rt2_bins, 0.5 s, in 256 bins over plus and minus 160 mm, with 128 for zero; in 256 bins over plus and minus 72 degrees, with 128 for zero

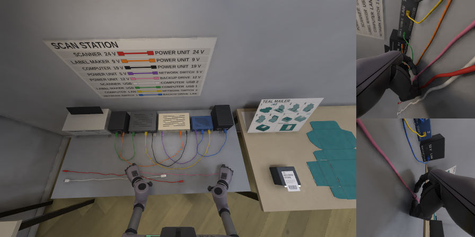R 213 -350 3, 6 -64 -77, 99 -6 13, 9, tips 15 30 109, 22 63 109, 5 43 74, -11 40 66, -27 37 59. L 221 338 3, -1 64 -77, -97 -18 -14, 4, tips 15 -33 108, 22 -60 109, 5 -44 74, -11 -40 66, -27 -38 59. Base. Head 0 66. Camera 220 0 934, 41 0 -91, 0 -100 0

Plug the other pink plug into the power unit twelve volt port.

0 128 128 128 128 128 128 255 128 129 128 128 124 128 128 128 128 128 128 128 128 128 128 128 128 128 128 128 128 255 129 125 126 127 132 126 128 128 126 128 128 126 128 128 126 128 128 128 128 128
